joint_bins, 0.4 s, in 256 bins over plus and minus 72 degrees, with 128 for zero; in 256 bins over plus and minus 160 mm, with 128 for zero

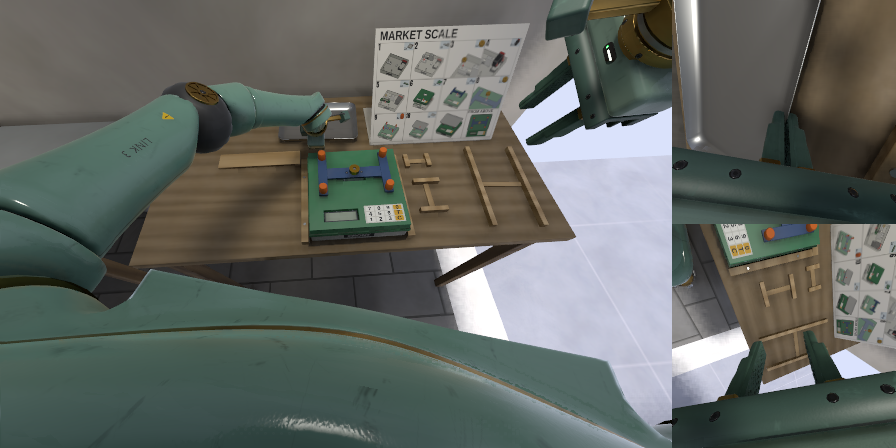R joints 128 54 -101 125 -116 100 -65, 436 -210 354, 34 3 -94, 91 26 34, 44. L joints 83 8 -122 40 -116 46 -38, 693 180 20, 50 11 -86, -84 -18 -51, 2. Torso joints 349. Base. Camera 123 11 565, 44 8 -89, 19 -98 0

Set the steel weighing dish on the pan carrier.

128 128 128 129 128 128 128 102 138 134 126 144 124 133 134 0 128 128 128 128
